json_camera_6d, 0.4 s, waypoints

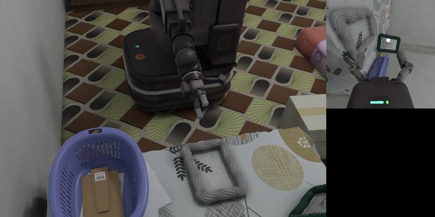R 118 12 915, 22 86 -46, 7 -48 -87, 70. Camera 773, 0 -72 -70
{"arm": {"position": [0.118, 0.012, 0.915], "rotation": [0.974, -0.157, 0.164, 0.070, -0.480, -0.875], "gripper": 0.070}}

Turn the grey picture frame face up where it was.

{"arm": {"position": [0.118, -0.001, 0.902], "rotation": [0.974, -0.157, 0.164, 0.074, -0.466, -0.882], "gripper": 0.070}}
